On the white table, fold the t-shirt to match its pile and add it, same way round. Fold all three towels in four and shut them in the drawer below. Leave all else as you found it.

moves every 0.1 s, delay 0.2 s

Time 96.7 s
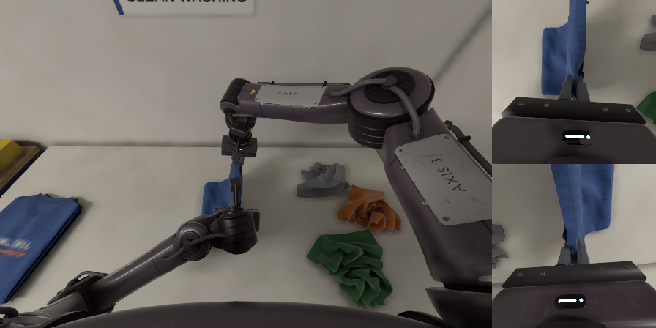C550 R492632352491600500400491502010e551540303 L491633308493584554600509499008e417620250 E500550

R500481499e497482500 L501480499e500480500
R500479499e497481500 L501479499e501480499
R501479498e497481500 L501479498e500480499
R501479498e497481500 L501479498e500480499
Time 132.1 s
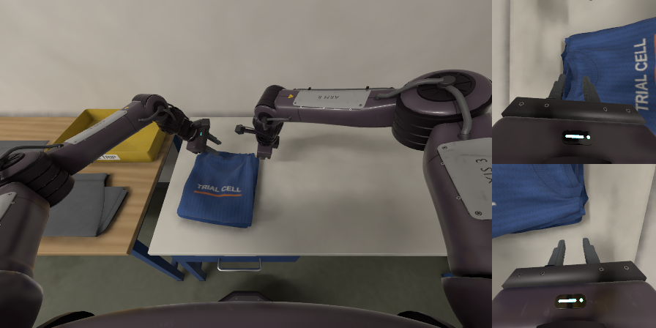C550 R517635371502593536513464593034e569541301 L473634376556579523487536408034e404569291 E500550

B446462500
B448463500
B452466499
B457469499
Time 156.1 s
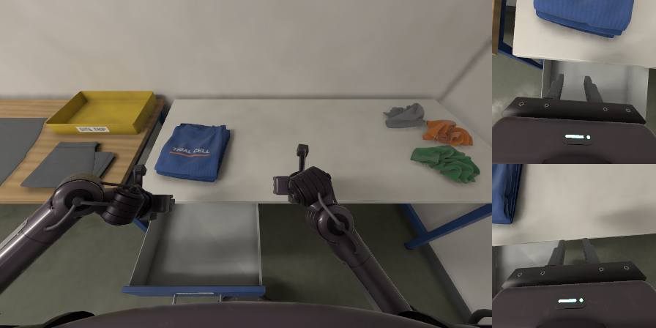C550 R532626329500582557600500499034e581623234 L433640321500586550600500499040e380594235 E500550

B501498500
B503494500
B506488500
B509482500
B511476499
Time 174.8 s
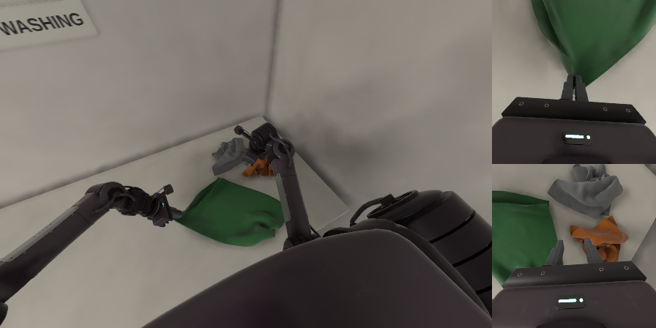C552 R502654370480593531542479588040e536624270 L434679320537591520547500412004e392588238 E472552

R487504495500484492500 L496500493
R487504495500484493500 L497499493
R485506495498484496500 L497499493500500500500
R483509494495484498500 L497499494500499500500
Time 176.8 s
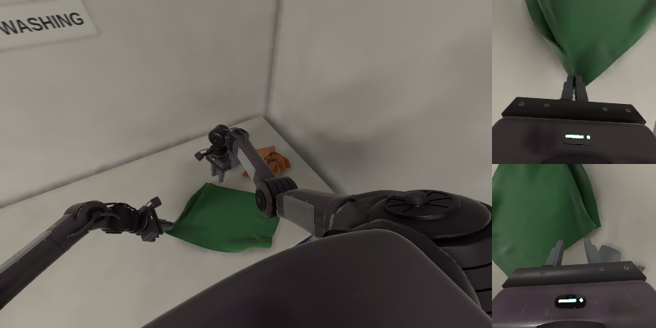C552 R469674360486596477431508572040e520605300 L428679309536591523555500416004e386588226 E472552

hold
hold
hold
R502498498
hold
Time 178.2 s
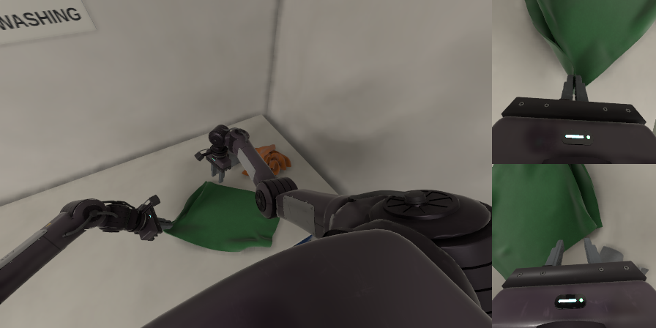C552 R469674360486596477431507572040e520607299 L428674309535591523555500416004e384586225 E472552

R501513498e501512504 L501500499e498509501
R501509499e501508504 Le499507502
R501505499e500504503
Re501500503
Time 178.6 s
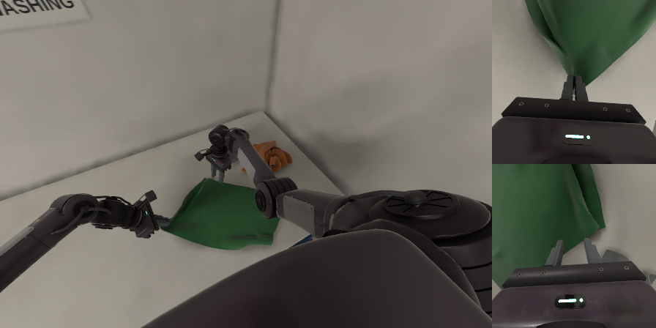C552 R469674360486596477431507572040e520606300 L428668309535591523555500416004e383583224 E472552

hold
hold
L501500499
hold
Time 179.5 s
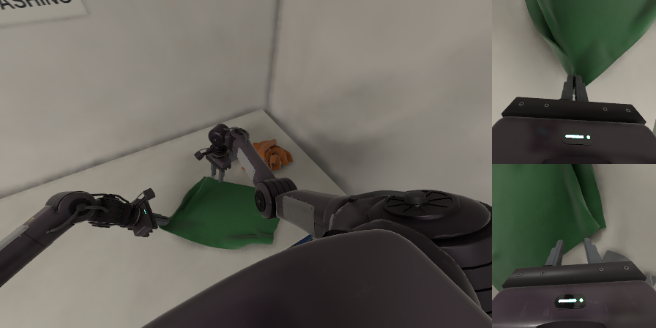C552 R469672360486596477431507572040e519606299 L428665309536591523555500416004e382582224 E472552

Re493514499 Le498511502
Re493513500 Le498511502
Re494511500 Le498510502
R501499499e496508501 L502500499e499508502
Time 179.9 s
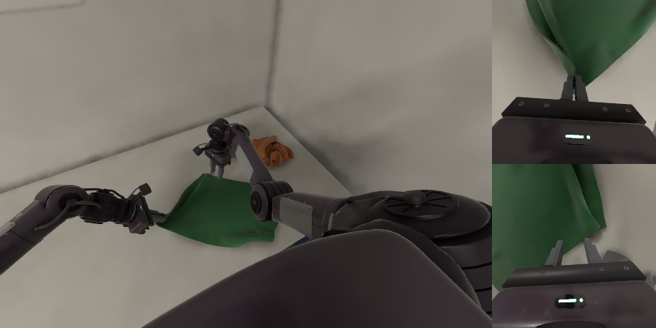C552 R469665360486596477431507572040e516605297 L428657309535591523555500416004e381579224 E472552

Re498504503 L501500499e500505502
hold
hold
hold
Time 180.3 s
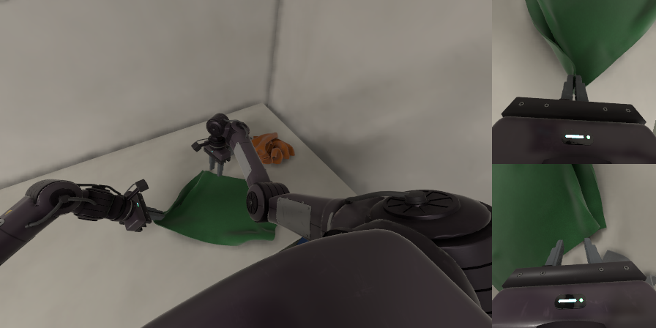C552 R469661360486596477431507572040e514605296 L428654309536591523555500416004e380578223 E472552

hold
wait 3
R488499503504496497497
R474499507507493494500
R470499508508492492500
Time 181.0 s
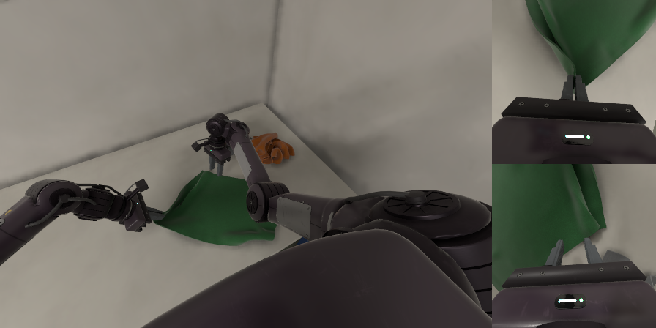C552 R466661360488597479430507571040e514604298 L428654309536591523555500416004e380578224 E472552

R471500508508492493500
R471500508509492493500
R474500508508493493500
R485503506505496496500
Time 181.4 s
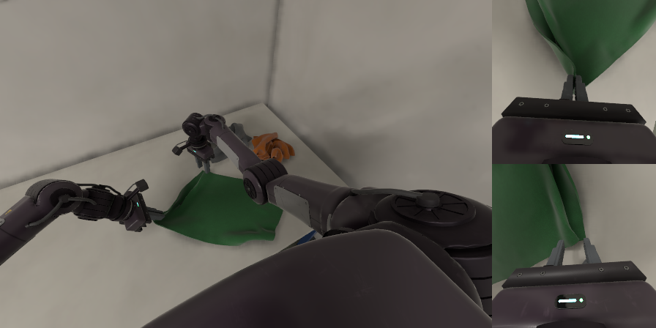C552 R453662364502599490422508562037e510592307 L428654309536591523555500416004e380578223 E472552

R497507502503498499500
R502511498e495496498
R502511498e494496497
R501511498500501501500e491492496
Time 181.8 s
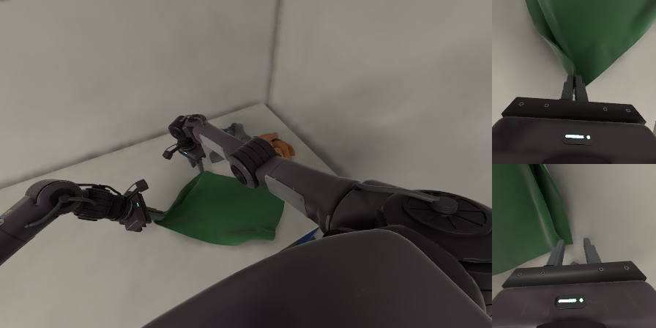C552 R448665367507600495420509560037e505583309 L428654309536591523555500416004e381578223 E472552

R502510497e491493495
R505505495e502511494
R508500493e513527493
R511500492e515527494
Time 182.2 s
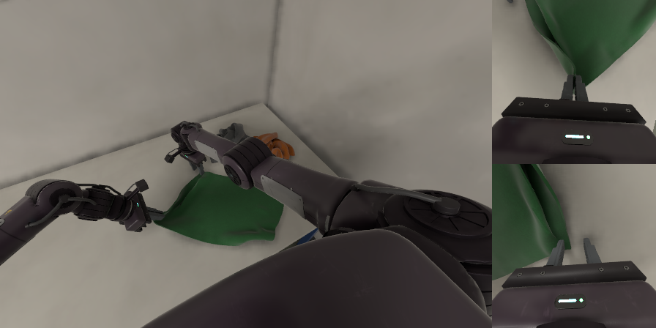C552 R448670367506600494421508560037e503583307 L428654309536591523555500416004e381578224 E472552

R511500493e511519495
R510500493500500500500e508513495
R507500493
R505499495
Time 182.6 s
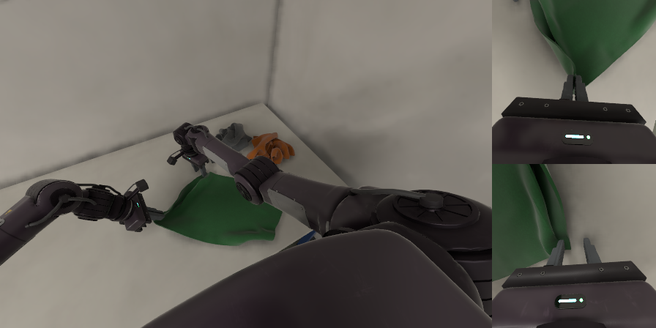C552 R451670364506600495421508560037e509594303 L428654309536591523555500416004e380578223 E472552

R504499497
hold
hold
hold
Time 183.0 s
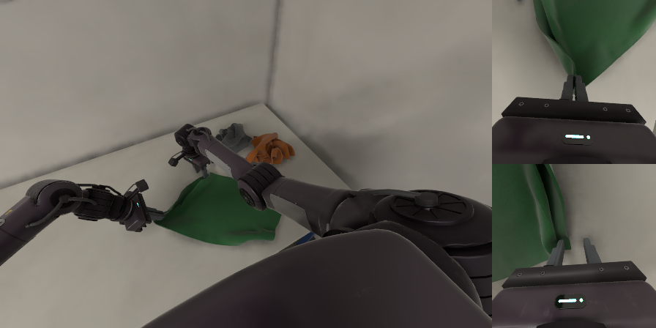C552 R452670364507600495421509560037e510596302 L428654309536591523555500416004e380578224 E472552

hold
R504499498 L503499498 B501501500
R506499496 L505499497 B504501501
R508500494 L507499495 B506502501
R509500494 L508500494 B509503502
R511500492 L510500493 B511503502
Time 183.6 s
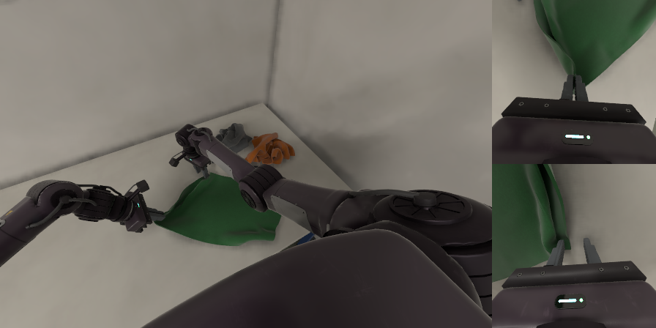C552 R453670363507600495420508560037e511600302 L429654308535591523555500416004e380579224 E472552

R512500490 L511499492 B512504502
R514500490500501500500 L512499492500501500500 B513504502
R514499489 L513499490 B514504503
R514500490 L513500490 B514504503
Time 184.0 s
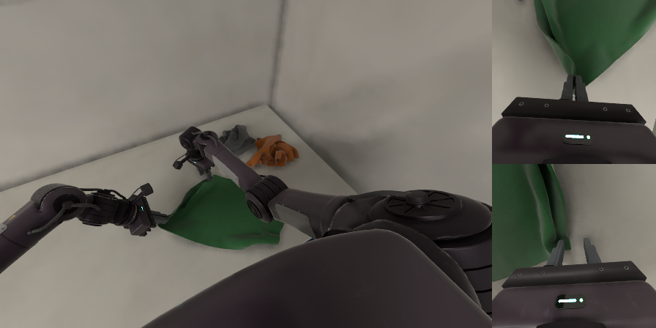C552 R459670359507600495421508561037e516607296 L434654305536591523554500416004e380579222 E472552

R514500490 L513500491 B513505502
R513500490 L513499491500501500500 B513505502
R512500491 L511499491 B512504502
R510500493500501500500 L508499493 B510503502
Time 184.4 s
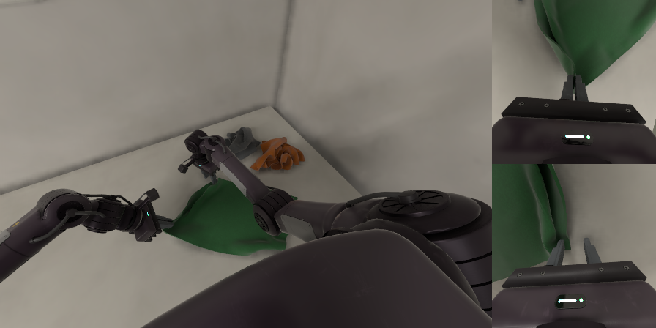C552 R464670355507600495421508561037e520612290 L439654301536590523554500416004e380580220 E472552

R508500495 L508499495 B507502502
R506499496 L506499496 B505501501
hold
hold
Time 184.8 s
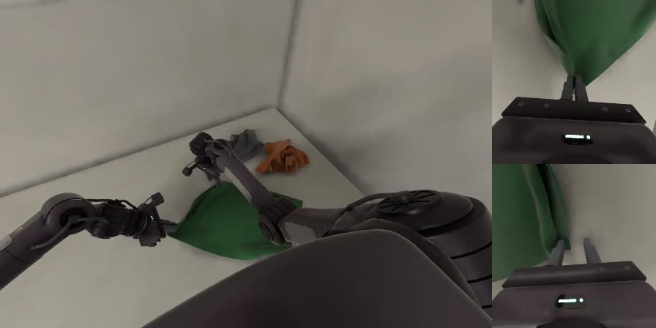C552 R467670353507600495422509562037e522615287 L442654298536590523554500416004e380581219 E472552

hold
hold
hold
hold
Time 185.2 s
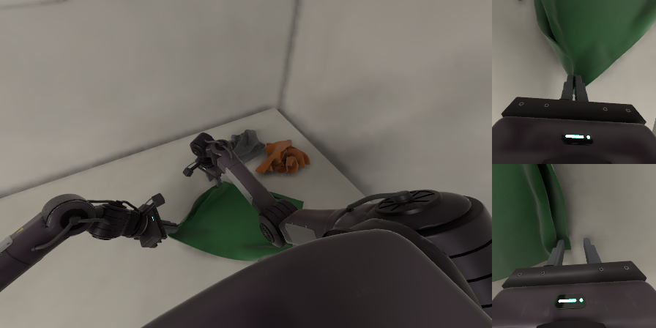C552 R467670352507600495422509562037e522615287 L442654298536590523554500416004e380581219 E472552

R502500499503500504500
R502500499505500507500
R502501499506500508500
R501502500506500508500
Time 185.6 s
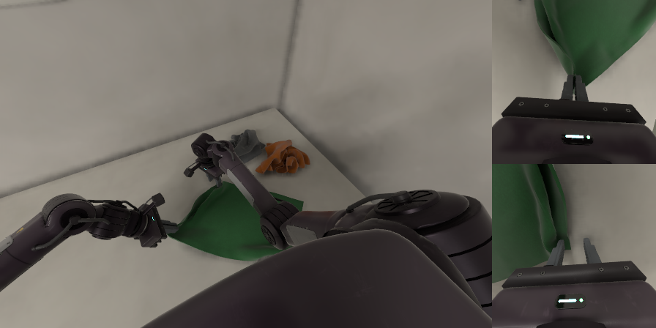C552 R468670352502600499421502562037e524617285 L442654298536590523554500416004e380581219 E472552

R498502502504500505500
R495503505
R492503507
R492503506
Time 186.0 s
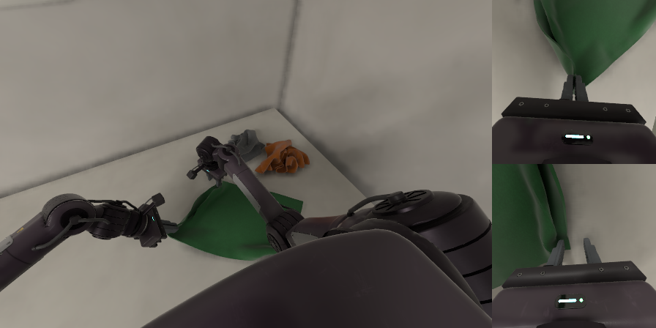C552 R466670354495600504421493562037e526618284 L442654299536590523554500416004e380581220 E472552

R492503505
R493503506
R493503506
R492503506
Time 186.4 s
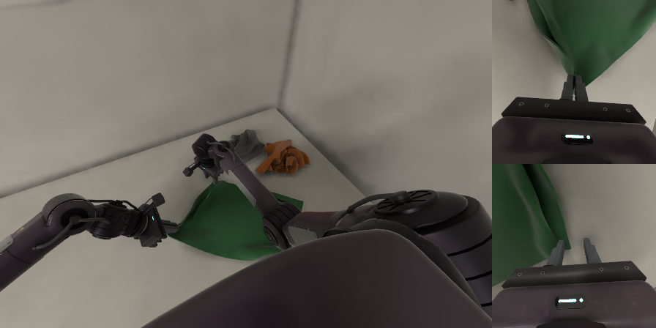C552 R462670357495600504421494562037e524616287 L442654299536590523554500416004e380581220 E472552

R492503506
R493503506
R493503506
R493502505500500501500
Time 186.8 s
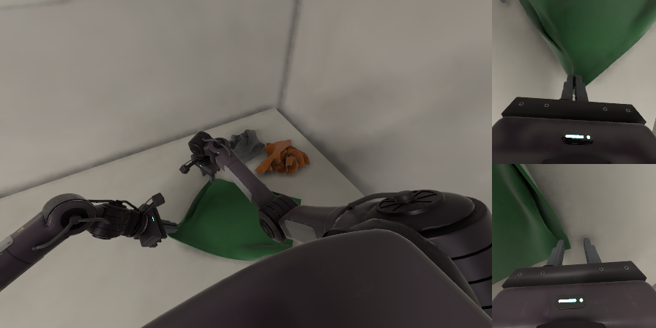C552 R458670360495600504421494562037e521613291 L442654299536590523554500416004e380581220 E472552

R495499503498500498500
R499497501495500494500
R500494500494500493500
R501492499495500493500
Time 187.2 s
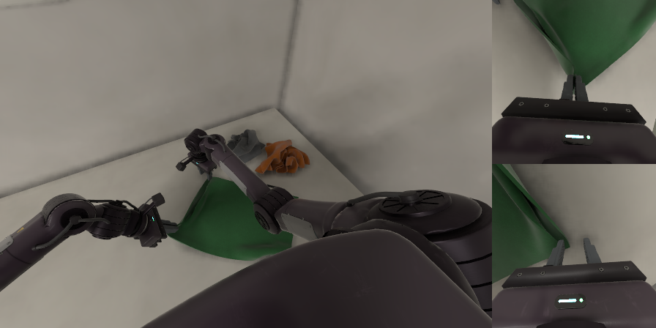C552 R457669361500600500421500562037e517608295 L442654299536590523554500416004e380581219 E472552

R506495496497500496500
R510498492
R512500491
R511500492
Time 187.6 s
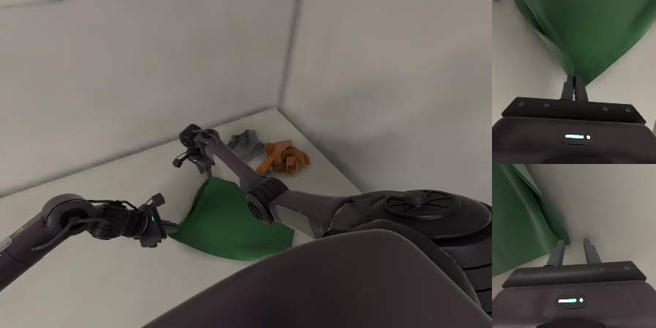C552 R459668359507600494422509562037e516606296 L442654298536590523554500416004e380581219 E472552

R507500495
hold
R501500500
hold
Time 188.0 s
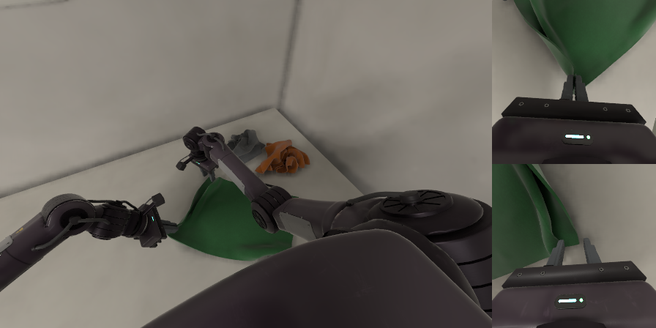C552 R461668357507600495422508562037e517609294 L442654298536591523554500416004e380581219 E472552

hold
hold
R501501499500498500500
R501503499500497500500
R502504499500496500500
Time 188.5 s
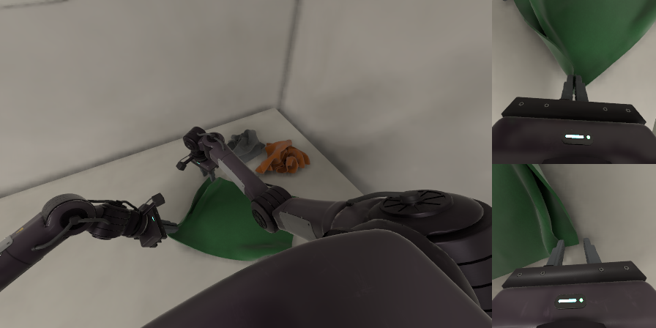C552 R461669357507600495421509561037e517609294 L442654298536590523554500416004e380581219 E472552

R502505499500496500500
R502505499500496500500
R501504499500496500500
R501503499
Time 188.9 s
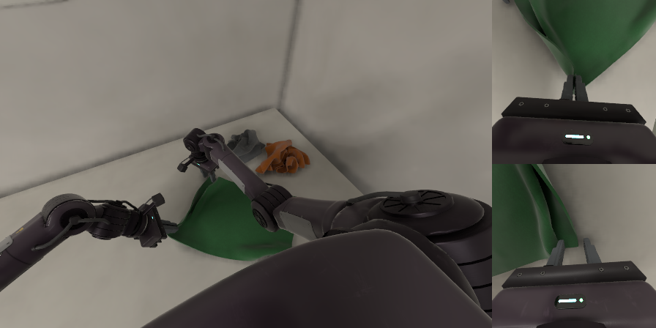C552 R461671357507600495418509556037e518608295 L442654298536590523554500416004e380581219 E472552

R502502499500499500495
R503502498
R504502498500500501490
R505502498
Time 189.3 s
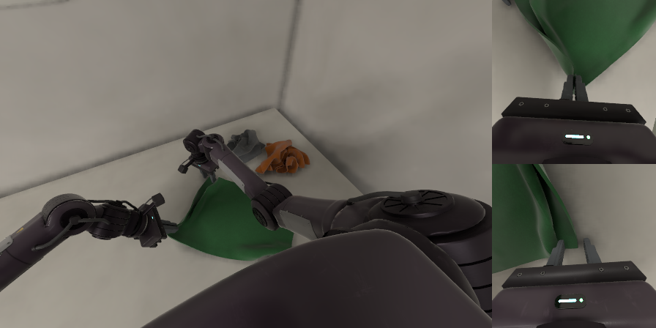C552 R461671358508600495416509554037e518608295 L442654299536590523554500416004e380581220 E472552

R504501497500500501494
R504501497
R504501497500500500492
R504501497
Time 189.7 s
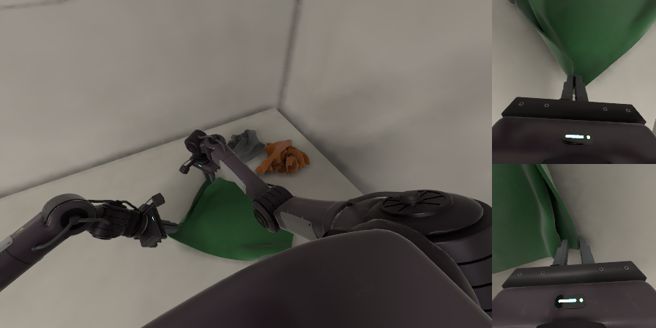C552 R462671357507600495416509554021e519610294 L442654298536590523554500416004e380581219 E472552

R504501497500500500493
R505501496500500500493
R506501495
R505501497
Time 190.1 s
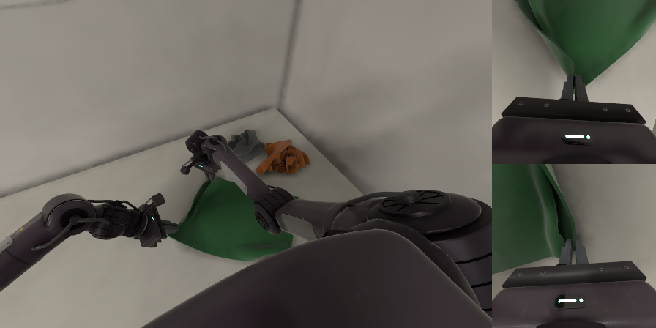C552 R463671356507600495416509554005e519611293 L442654298536590523554500416004e380581219 E472552

hold
hold
hold
hold
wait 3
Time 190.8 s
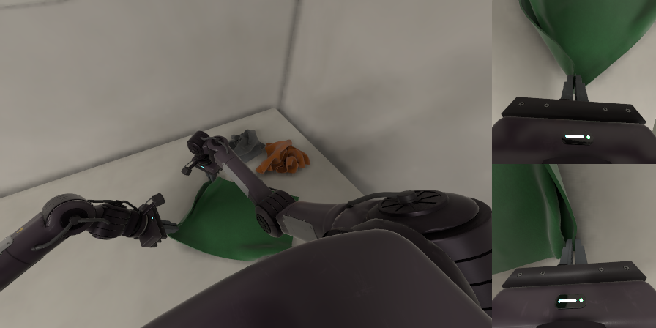C552 R464671356507600495416509554004e520611292 L442654299536590523554500416004e380581219 E472552

hold
R502493497501502501500
R503485495502503503500
R503481495502504504500
R503480495502504503500
R503480496502504503500
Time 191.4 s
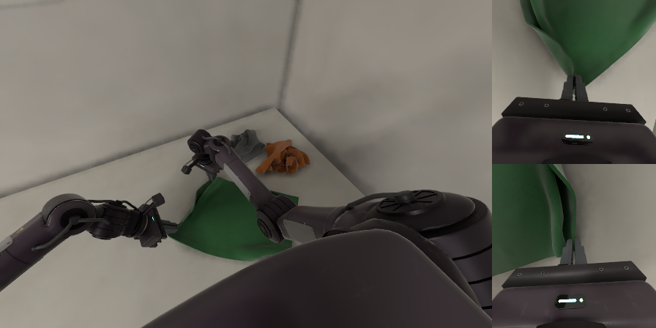C552 R465665354503600498419504558004e521614288 L442654298536590523554500416004e380581219 E472552

R503482497502503503500
R502489498
hold
R501499499500501500500
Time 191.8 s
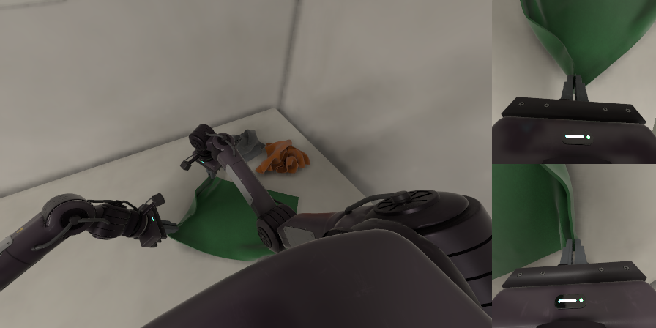C552 R466659353500600500421500561004e520616284 L442654298536590523554500416004e380581219 E472552

hold
hold
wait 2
R501500500
R501500501
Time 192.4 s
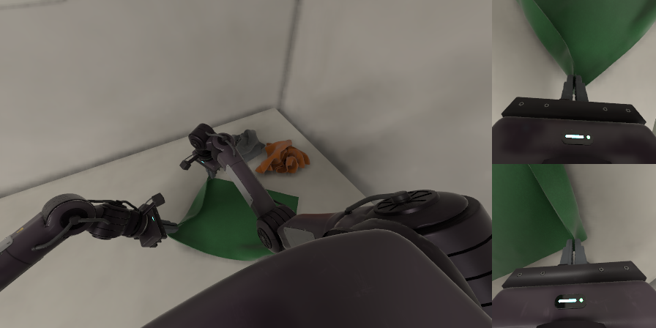C552 R466659353500600500421500561004e520616284 L442654298536590523554500416004e380581219 E472552

hold
hold
hold
R503488497504503503500 L495490502504500502500
R506477496508505506500 L488480505509500505500
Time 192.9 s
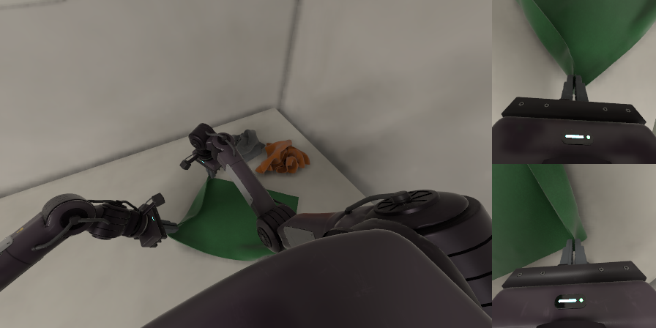C552 R466659353500600500421500561004e520616284 L442654298536590523554500416004e380581219 E472552

R508472494510506507500 L485476506510500506500
R508472494510507506500 L484477506510499505500
R507474495509507506500 L484477507511499505500
R507474497508507507500 L484477507511500506500
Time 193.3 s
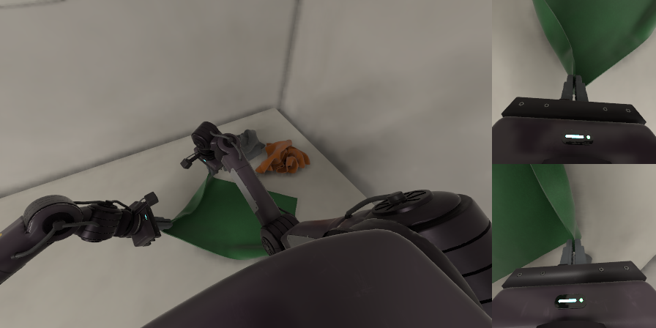C552 R468649352492599512427486566004e525620277 L436646301530589533553513417004e377576213 E472552

R507473496509507507500 L485477507510500506500
R508473495509506506500 L485477507510499506500
R508473495509506506500 L485476507511499506500
R507474496508506506500 L487478506510500505500
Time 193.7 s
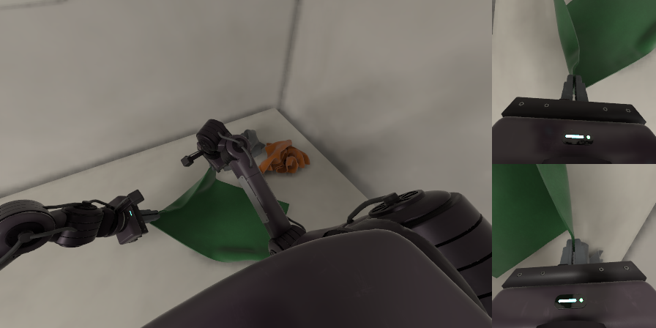C552 R470638350485595527436469571003e530623272 L429636304523585547552530420004e375572206 E472552

R505485497505504504500 L492486503506500503500
R502495499
hold
hold
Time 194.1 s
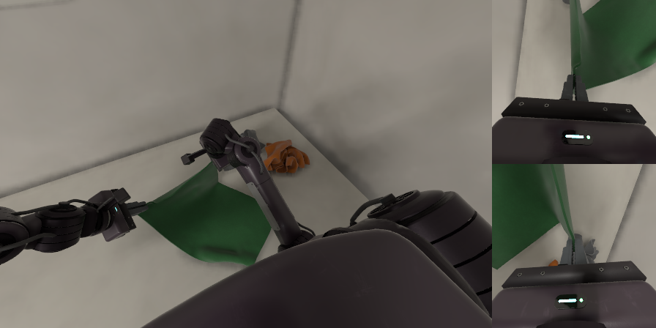C552 R472629349480591538444458571003e534624271 L424629307518580557551542425004e374570202 E472552

hold
L502499499
R502500499
R502500499 L503499500
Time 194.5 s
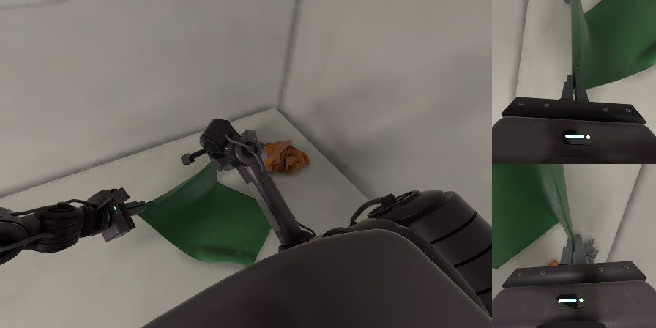C552 R472629349481591537444458571003e534624270 L424629306518580557551542425004e375570202 E472552

hold
hold
hold
hold
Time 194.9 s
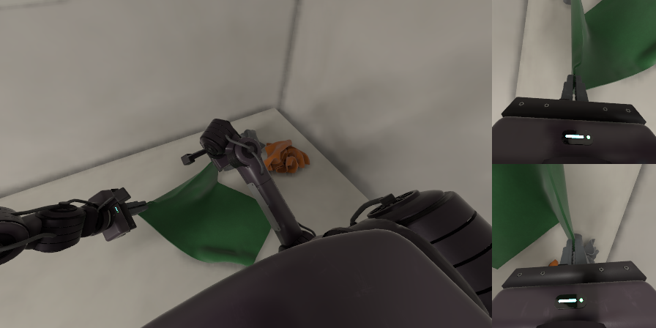C552 R473629349481591537444459571003e534624270 L424629307518580557551542425004e375570202 E472552

hold
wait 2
R502497500e503497503 L501496500
R502491500e503492503 L501491500e500491502
R502485499e501486502 L501485499e500484501
